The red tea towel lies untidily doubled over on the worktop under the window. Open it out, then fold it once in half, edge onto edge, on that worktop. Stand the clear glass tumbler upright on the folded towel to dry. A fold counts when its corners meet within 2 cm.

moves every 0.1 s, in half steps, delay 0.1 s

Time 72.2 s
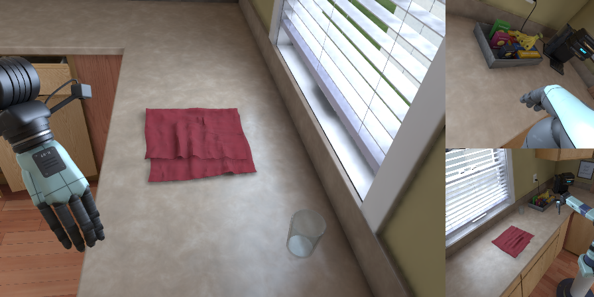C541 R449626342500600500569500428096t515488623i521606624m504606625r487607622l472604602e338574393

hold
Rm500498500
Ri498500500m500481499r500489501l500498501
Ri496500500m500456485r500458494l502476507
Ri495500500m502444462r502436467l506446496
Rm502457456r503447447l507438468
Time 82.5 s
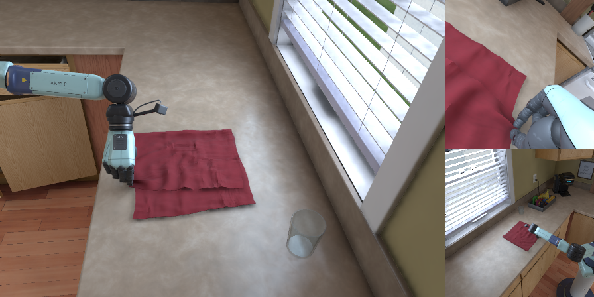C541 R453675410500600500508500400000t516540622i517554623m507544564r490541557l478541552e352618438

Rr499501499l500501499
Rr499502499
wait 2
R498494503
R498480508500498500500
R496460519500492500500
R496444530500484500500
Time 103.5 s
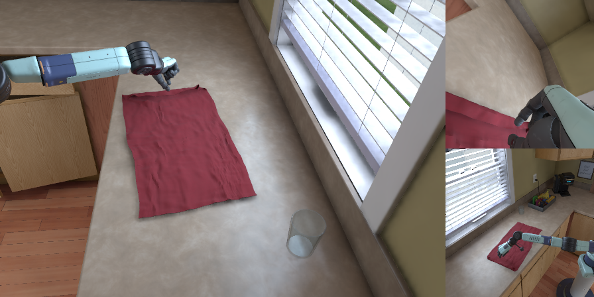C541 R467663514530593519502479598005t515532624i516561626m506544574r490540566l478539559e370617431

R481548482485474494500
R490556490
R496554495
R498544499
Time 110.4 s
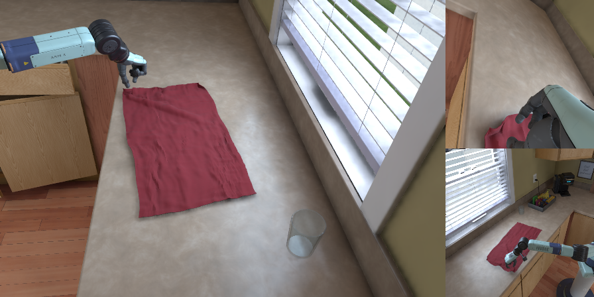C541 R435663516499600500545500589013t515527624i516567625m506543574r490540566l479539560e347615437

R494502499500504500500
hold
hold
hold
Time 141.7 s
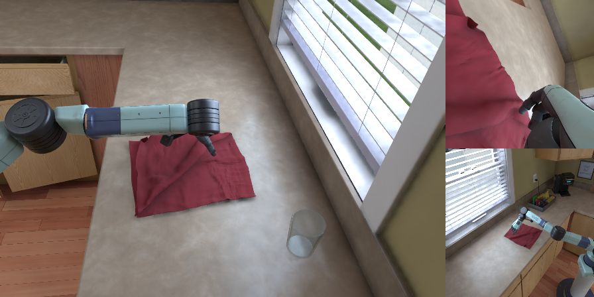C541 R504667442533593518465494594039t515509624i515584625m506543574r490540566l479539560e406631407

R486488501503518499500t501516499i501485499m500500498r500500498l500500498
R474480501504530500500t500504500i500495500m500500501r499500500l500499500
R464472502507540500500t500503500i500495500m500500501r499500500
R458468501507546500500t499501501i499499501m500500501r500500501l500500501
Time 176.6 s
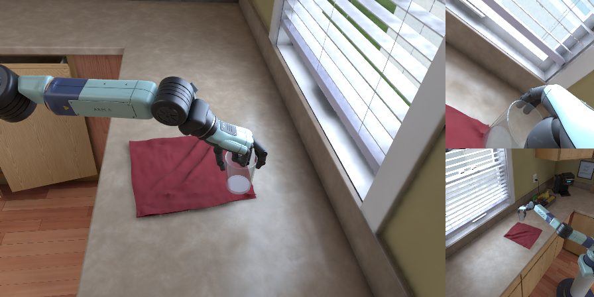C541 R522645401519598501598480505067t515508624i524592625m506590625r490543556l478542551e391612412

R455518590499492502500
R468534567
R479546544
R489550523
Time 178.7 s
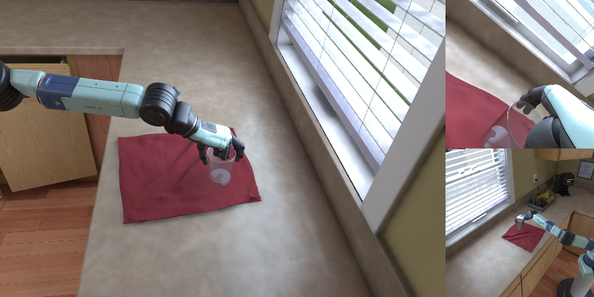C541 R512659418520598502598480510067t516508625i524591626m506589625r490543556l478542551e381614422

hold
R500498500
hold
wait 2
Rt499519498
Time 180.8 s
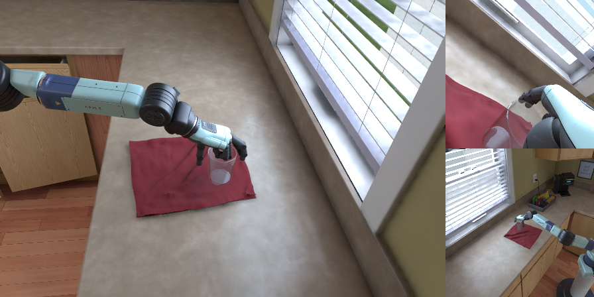C541 R512659418520598502598480510096t515490624i524603625m506604625r490541565l478540558e381614422

Rr500499501
Rl501500501
hold
Rl501499501
R498494499
R498474499
R500448500
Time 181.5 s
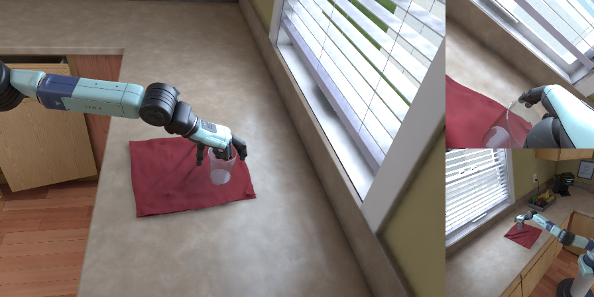C541 R512659418520598502598480510096t515490624i524603625m506604625r490540566l479539560e381614422

R500418500
R496396495
R480388479
R462392462
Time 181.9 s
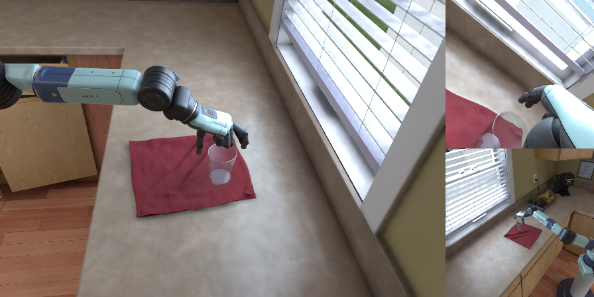C541 R512647418520598502598480510096t515490624i524603625m506604625r490540566l479539560e381611421

R440410444
R425424434
R419436428
R425446431
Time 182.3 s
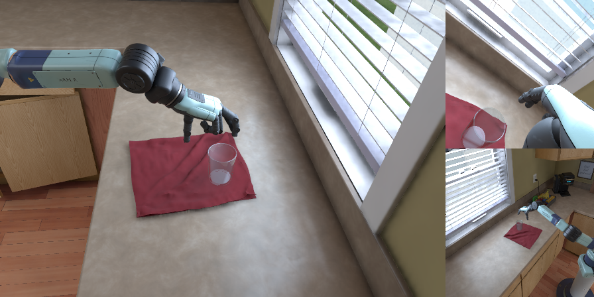C541 R503632410520598502597480510096t515490624i524603625m506604625r490540566l479539560e374602417

R436458442
R453470457
R471482474
hold
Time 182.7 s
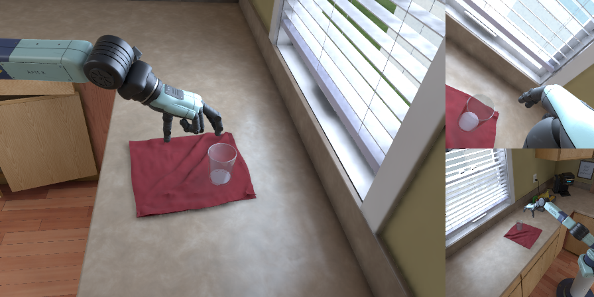C541 R494626401520598502597480510096t515490624i524603625m506604625r490540566l479539560e365594414

hold
hold
hold
hold
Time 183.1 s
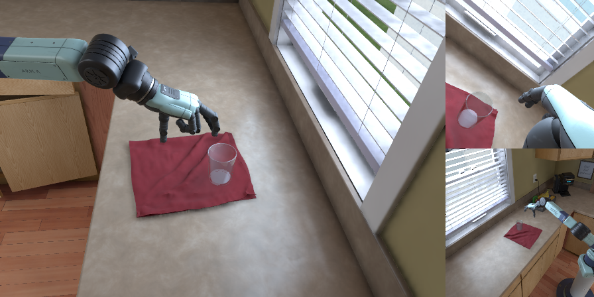C541 R492625400520598502598480510096t515490624i524603625m506604625r490540566l479539560e363593414

hold
hold
hold
hold
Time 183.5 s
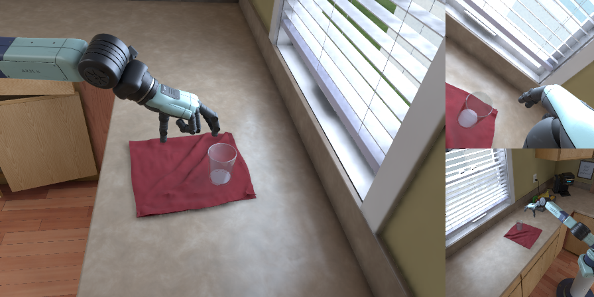C541 R492625400520598502598480510096t515490624i524603625m506604625r490540566l479539560e363593414

hold
hold
hold
hold
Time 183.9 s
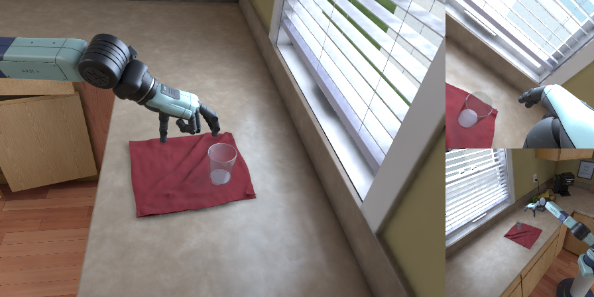C541 R492625400520598502598480510096t515490624i524603625m506604625r490540566l479539560e363593414

done
